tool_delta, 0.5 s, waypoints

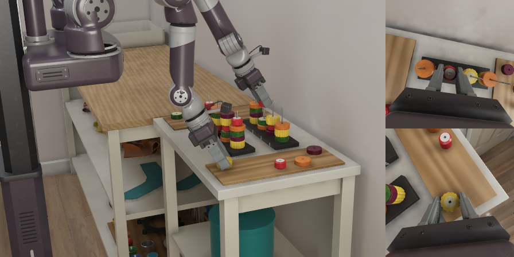R 63 613 1487, 50 87 -3, -6 0 -100, 45. L 206 532 1773, 47 87 16, 33 0 -95, 31. Base. Camera 638, -1 33 94, 100 4 0

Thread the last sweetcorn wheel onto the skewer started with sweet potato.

R500500501501500499495 L480500535500500500498 B500500500
